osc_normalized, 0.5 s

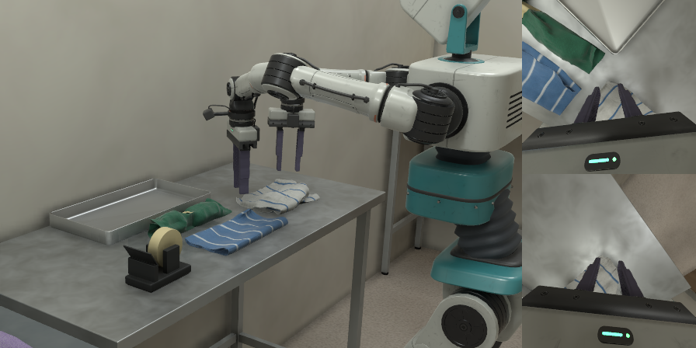R 584 -142 877, 0 3 -100, -78 -62 -2, 42. L 583 98 875, 0 -4 -100, 76 -65 2, 43. Base. Camera -444 1627 1446, 51 -81 -28, -84 -54 3

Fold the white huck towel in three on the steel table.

[0.056, 0.087, -0.036, 0.004, 0.035, -0.780, 0.35, 0.043, -0.017, -0.031, -0.001, 0.031, 0.783, 0.33, 0.000, 0.000, 0.000]
